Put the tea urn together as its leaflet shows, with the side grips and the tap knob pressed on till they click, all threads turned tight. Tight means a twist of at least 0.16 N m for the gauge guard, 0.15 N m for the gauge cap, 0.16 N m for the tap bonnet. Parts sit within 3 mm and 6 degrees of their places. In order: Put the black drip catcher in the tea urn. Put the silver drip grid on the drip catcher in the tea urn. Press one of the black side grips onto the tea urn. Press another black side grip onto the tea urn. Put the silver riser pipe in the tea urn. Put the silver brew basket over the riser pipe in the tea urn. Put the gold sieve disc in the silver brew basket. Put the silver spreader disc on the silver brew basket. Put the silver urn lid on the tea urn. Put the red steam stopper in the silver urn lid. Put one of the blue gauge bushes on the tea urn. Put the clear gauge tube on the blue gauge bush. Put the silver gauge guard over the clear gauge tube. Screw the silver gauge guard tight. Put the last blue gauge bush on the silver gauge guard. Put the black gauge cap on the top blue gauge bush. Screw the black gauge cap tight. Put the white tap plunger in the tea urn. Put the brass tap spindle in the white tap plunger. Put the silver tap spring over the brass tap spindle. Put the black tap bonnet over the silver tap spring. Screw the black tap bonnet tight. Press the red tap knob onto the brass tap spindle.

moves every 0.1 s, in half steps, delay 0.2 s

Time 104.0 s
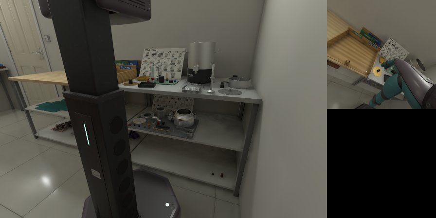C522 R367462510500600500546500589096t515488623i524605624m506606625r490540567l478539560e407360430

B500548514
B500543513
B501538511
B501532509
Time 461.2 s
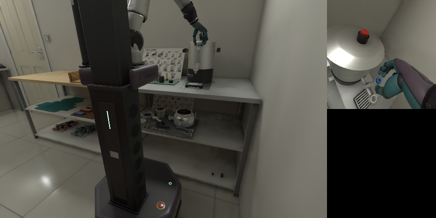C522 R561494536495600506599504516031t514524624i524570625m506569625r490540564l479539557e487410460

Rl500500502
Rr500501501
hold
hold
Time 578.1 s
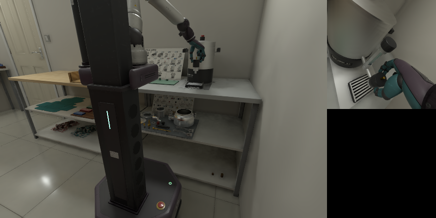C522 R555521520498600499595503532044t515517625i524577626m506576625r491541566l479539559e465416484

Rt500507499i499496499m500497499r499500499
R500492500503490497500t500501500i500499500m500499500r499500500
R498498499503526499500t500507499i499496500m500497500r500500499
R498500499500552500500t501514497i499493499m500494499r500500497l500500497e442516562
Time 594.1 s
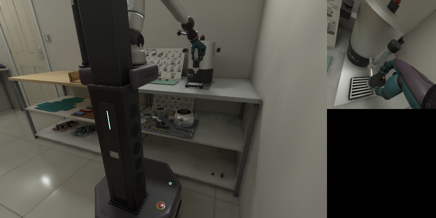C522 R555520520499600500582501557036t514521624i524572625m506572624r490540565l479539559e475411472

R502498501498598499500t502507499i500495499m500496499r500500497
R500496500499612497500t502506499i500496499m500497499r500500497l500500498
R500494500499626496500t502505500m500498500r500501498l500501498
R500494500499638496500t502504500i499498500m500499500l500501499
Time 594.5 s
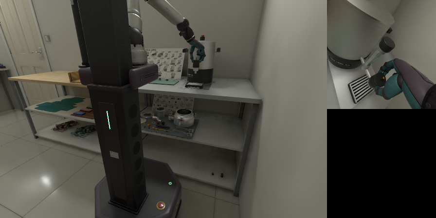C522 R555521520498600500599502516035t514522624i524572625m506571625r490540561l480539555e459420491

R502494501499644497500r500502500l500501500
R502496501498646499500t503504500i500499500m500500499r500501501l500501501
R503498499498646499500t503503500r500500502l500500502
R501500498496622501500m500499500r500499502
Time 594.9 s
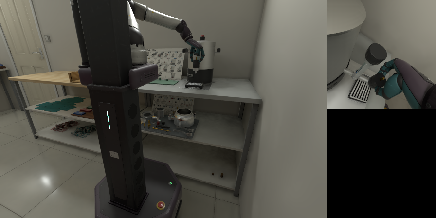C522 R555520520499600501584501446036t514520624i523572626m506571625r490541559l479540554e447447514

R499500496497578501500t501502500r500499502l500499502
R498500495497538501500r500500502
Rm500499500l500500502
Ri499500500r499500502
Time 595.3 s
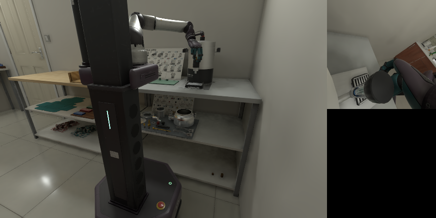C522 R555520521500600500530500405036t516521625i524572626m506573625r491541562l479540556e459461523

Rt499501500
Rr500500501
R501500498502496501500i500499500r501500499
R501500498502486501500t500499500i501501500m500501500e487502500
R501500498502448501500t500497500i501503500m500504500r500500499
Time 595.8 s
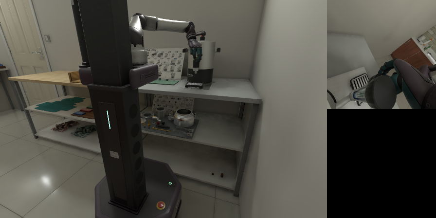C522 R555520520500600500524500403037t516520625i524573626m506572625r490541564l478540558e461462523

R501500498500406500500t500496500i500504500m500505500
R499498497500376500500m500503500
R499498497501362498500t500499500r500500502l500500501
R499498496499358497500
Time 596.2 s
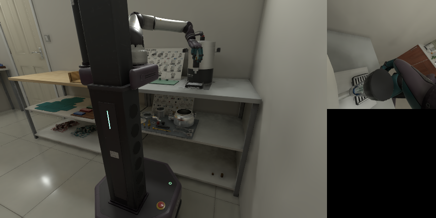C522 R555520521499600501546501411043t516518625i524575626m506576625r490541563l478540558e455459521

R499498496499358496500
R499500496499370496500r500500501
R499500497501382496500l501499501
R501498498501396498500
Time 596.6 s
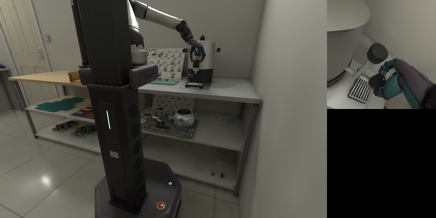C522 R555520520498600500595502470045t516517625i524577626m506577625r490541565l478540559e448438508

R500494500503408497500i500499500e615404352
R500492500503418497500
R500490500503424497500e596454383
R503490499503432497500t499505500i500496500m500495500e580472403
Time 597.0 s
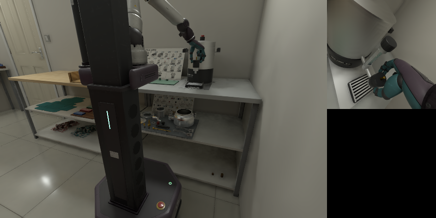C522 R555521520498600499595502531045t516517625i524577626m506577625r490540566l479539560e464416485

R503488499503454497500t500507499m500497500
R503492499503484499500t500504500m500497500
R500494500503518499500t500501500
R500498500502546501500e446512557
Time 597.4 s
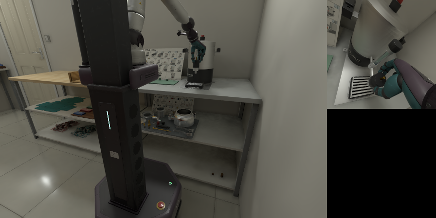C522 R555521520499600499577501564038t515520625i524573626m506574625r490540566l479539560e478411469

R498500499500564500500t500501499e422524585
R498500499500574500500
R500498500500586500500i499499499
R503494499499598497500t501502500i499498499
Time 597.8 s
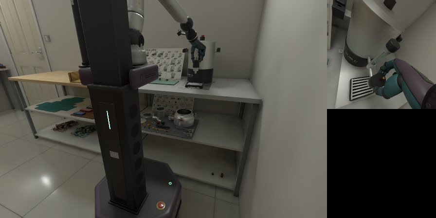C522 R555521520499600500587501550038t514520625i524573626m506573625r490540566l479539560e472412475

R500492500499612497500e376644662
R500490500499626496500i500499500m500499500
R500492500499636496500t500506499i500497500m500497499l500501499
R500496500499642497500t501511498i500496499m500494498r500500497l500500497
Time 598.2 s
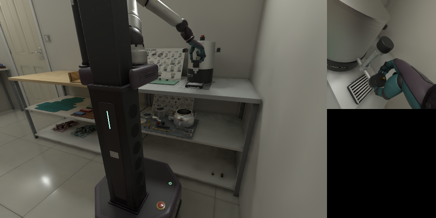C522 R555521520498600500600502500038t515520624i524573625m506573626r490540566l479539560e453427499

R502498501498644499500l501500497
R503500499497646501500t503508499i499497500m500496499r500500497l501500497
R503500497497618501500t502503500i500498500m500498500r499500500l500501500
Rt500499500i500499500m500499500r500500502l500500501
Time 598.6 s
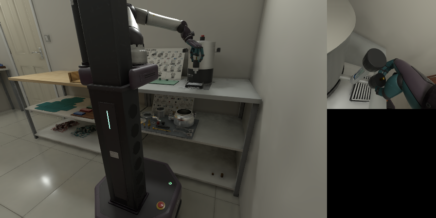C522 R555520521500600501571501430035t513522624i524572625m506572625r491540563l479539557e448453518

R501500496499506502500t500497500i500502500m500502500l500500502
R501500496501440503500t501497500i500504500m500503500e455472484
R501500496501394503500i500503500
R499498496502368501500
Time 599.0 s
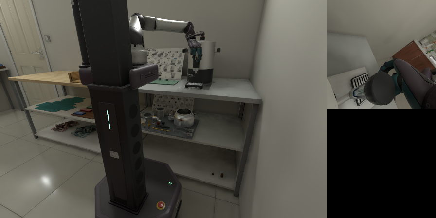C522 R555520521500600499531499405038t512520624i524573625m506573625r490540564l479539558e458461523

R499498496500360500500t500499500
R499500496501356498500t501499500m500501500r500500501l500500501
R501502496501362498500
R499502496501374498500
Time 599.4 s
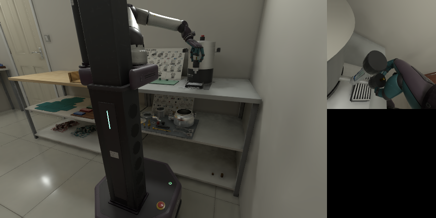C522 R555520521499600501582501443042t513518624i524576625m506575625r491540564l479539558e447448515

R499500497501386496500
R498498499501398496500t501500500e615388347
R500492500503410497500e610420360
R502490501503420497500e602446377
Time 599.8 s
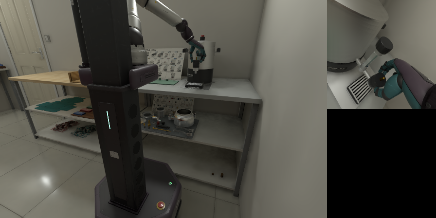C522 R555521520497600499599503512043t514518624i524576625m506576626r491540565l479539559e457422493

R503490499503426497500t500502500i500498500m500497500r499500501e591464392
R503490499503446497500t500503500m500498500e563480422
R501490498503472497500t500501500i500499500e529490459
R500494500503508499500t500504500i500498500m500498499e490500503
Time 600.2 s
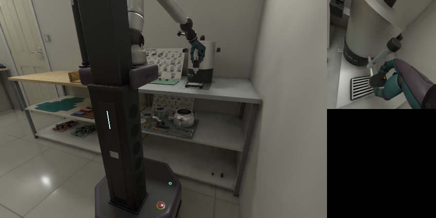C522 R555521520498600499583502556042t515518624i524575625m506575626r490540566l479539559e474412473

R498498499501540498500t501511498i499494499m500494498r500500497l500500498
R498500499500560500500t501518496i499491498m500491497e426522580
R498498499500572500500t502516497r500500497l501500497e407538603
R500498500500584500500t503513498i499493499m500492499r500500497
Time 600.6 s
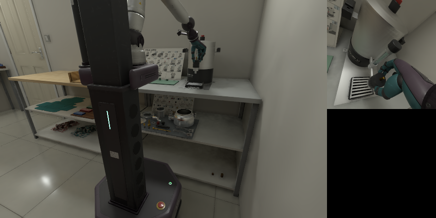C522 R555521520499600500581501559036t515522624i524573625m506573625r490540565l479539559e475411471

R500496500501598498500t503510498i499494499m500493499l501501498
R500494500499610497500t503507499i499496500m500496500r500500497l500500498
R499494502499624496500t502505499i499497500m500498500l500500498
R499494502499634497500t502504500i499498500r500501497l500500498
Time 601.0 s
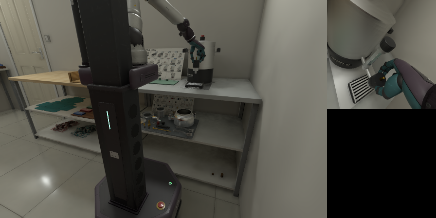C522 R555521520498600500598502518034t514522624i524572625m507571625r490540562l479540556e459420491

R501496503499642497500t502503500i500499500m500499500r500501499l500501499
R502496501498644499500t503502500r500501500l500501500
R501498498498646499500r500501502l501500502
R501500496497630501500t502501500i500500499r500500503
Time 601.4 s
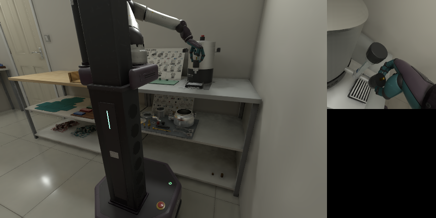C522 R555520520499600501586501449036t514521624i523572625m507572626r490541559l478540553e446447514

R499500496497588501500m500498499l500499503
R499500496497546501500r500500502
Rr500500502
R501500496t502504499i500499500
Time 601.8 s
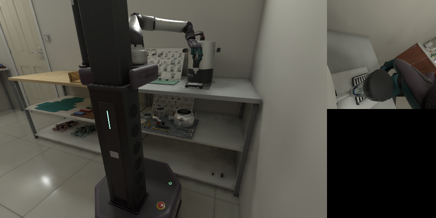C522 R555520521500600501532500405037t515520625i524573625m507573626r490541562l479540556e458462523

Rt502505499i500498500r500500499
Rt501504499l501500499
R501500496500498500500t501501500i500499500m500499500r500500499l500500499
R501500496500492500500t500499500i500501500m500501500r500500501l500500501
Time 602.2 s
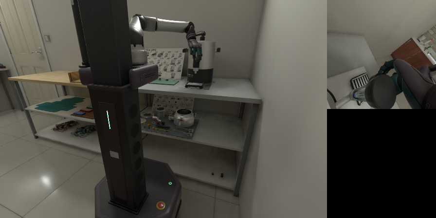C522 R555520521500600500524500403037t515521624i524572625m507572625r490541563l478540557e460463523

R501500498500466500500t500497500i500504500m500503500l500500501
R501500498502432501500e443474487
R501498498500408500500i500501500m500502500
R499498497500394500500m500502500r500500501
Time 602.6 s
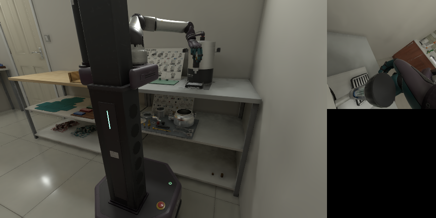C522 R555520521500600500534500406041t514518624i524575625m507574625r490541563l478540557e459462523

R499498497501390498500i500500501r500500502l500500501
R499498497501392498500t501504500i500498501m500496500r500499503l501500503
R499498496499418497500t501505500i500496500m500495500
R501498496499454497500t500505500i500494500m500495500
